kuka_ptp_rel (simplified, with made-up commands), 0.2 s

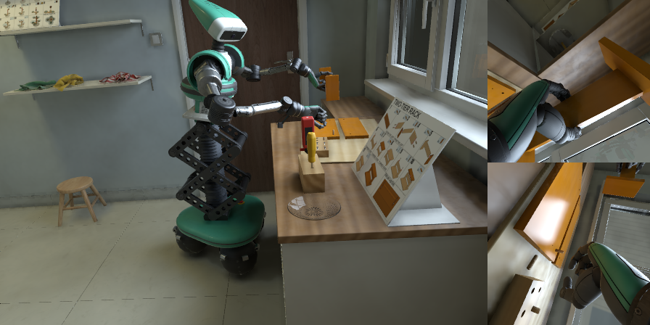R joints 48 63 -59 118 12 -34 -11, 581 -193 820, 79 -29 -54, 35 94 -1, 7, tips 17 31 106, 18 63 108, 6 44 74, -10 41 66, -21 39 59. L joints 48 63 -37 114 30 -65 -128, 635 337 945, 99 15 1, -1 -2 100, 54, tips 14 -12 124, 23 -81 125, 7 -81 126, -10 -43 56, -22 -42 51. Torso joints 187. Base. Camera 501 -1820 1291, -18 92 -36, 98 16 -9

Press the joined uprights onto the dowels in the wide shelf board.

R: PTP_REL {A1 0.82, A2 7.70, A3 -1.73, A4 0.09, A5 6.22, A6 10.16, A7 -4.38}
R: GRIP(7.5)
L: PTP_REL {A1 0.03, A2 -0.03, A3 -0.02, A4 0.03, A5 -0.03, A6 -0.07, A7 0.01}
L: GRIP(39.0)
